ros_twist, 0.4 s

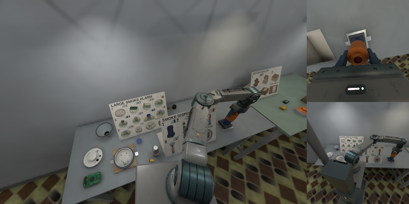R 461 -516 141, 1 0 -100, 8 -100 0, 59. Base. Camera 4 142 811, 70 -6 -72, -9 -100 0

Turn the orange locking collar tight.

twist: {linear: {x: 0.001, y: 0.001, z: 0.000}, angular: {x: 0.01, y: -0.01, z: -1.26}}
gripper: {position: 0.054}
cmd_vel: {linear: {x: 0.000, y: 0.000}, angular: {z: 0.000}}
